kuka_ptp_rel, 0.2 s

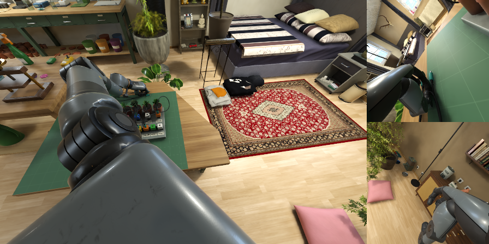R joints 135 94 -131 121 -90 106 -40, 391 -339 298, -1 0 -100, -20 -98 0, 28, tips 17 16 108, 27 77 109, 6 44 75, -13 40 67. L joints 31 87 -104 53 47 39 39, 408 744 1, 15 23 -96, -95 31 -7, 0, tips 17 -39 107, 24 -50 109, 6 -44 68, -13 -41 60. Torso joints 617. Base. Head 43 54. Camera 103 49 622, 42 40 -81, 68 -73 0

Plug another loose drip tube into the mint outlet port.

R: PTP_REL {A1 0.06, A2 0.28, A3 -0.05, A4 0.12, A5 -0.15, A6 0.05, A7 -0.09}
R: GRIP(27.9)
L: PTP_REL {A1 0.75, A2 2.87, A3 0.57, A4 3.90, A5 -0.75, A6 -1.62, A7 -0.39}
L: SET_middle({middle_x 0.0, middle_y 0.0, middle_z -1.9})
L: SET_ring({ring_x 0.0, ring_y -0.5, ring_z -0.9})
